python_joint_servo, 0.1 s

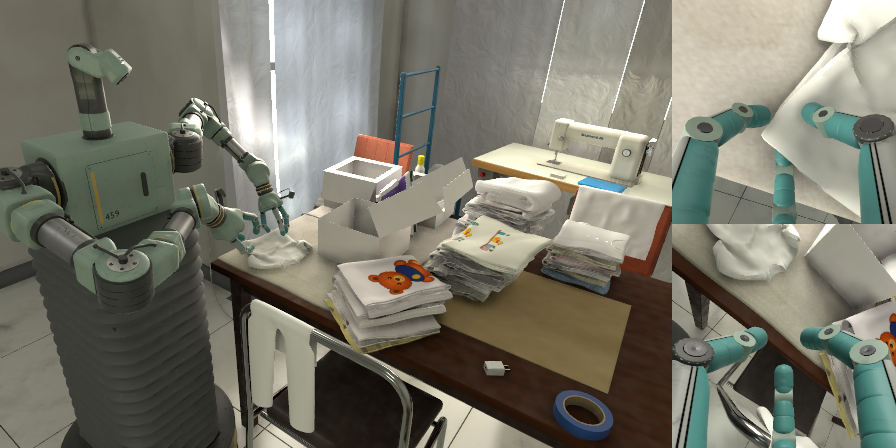R joints 78 1 -87 123 77 -67 131, 268 234 966, -6 73 -68, 97 19 12, 34, tips 0 -25 146, 21 12 147, -22 12 146. L joints 82 139 -128 113 -83 29 -84, 64 582 785, 47 -1 -88, 76 -50 41, 30, tips 0 25 147, 18 -11 147, -20 -11 147. Torso joints 343. Camera 1110 -545 1554, -52 74 -43, 81 59 3
right.servo_j([1.358, 0.012, -1.523, 2.143, 1.337, -1.169, 2.280])
right.gripper.move(0.034)
right.move_thumb(0.000, -0.025, 0.146)
right.move_index(0.021, 0.012, 0.147)
right.move_middle(-0.022, 0.012, 0.146)
left.servo_j([1.430, 2.432, -2.230, 1.967, -1.441, 0.503, -1.466])
left.gripper.move(0.030)
left.move_thumb(0.000, 0.025, 0.147)
left.move_index(0.018, -0.011, 0.147)
left.move_middle(-0.020, -0.011, 0.147)
torso.move(0.343)

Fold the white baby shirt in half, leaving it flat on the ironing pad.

right.move_middle(-0.022, 0.013, 0.147)
left.servo_j([1.421, 2.434, -2.218, 1.973, -1.438, 0.508, -1.465])
left.gripper.move(0.026)
left.move_thumb(0.000, 0.021, 0.146)
left.move_middle(-0.018, -0.011, 0.147)
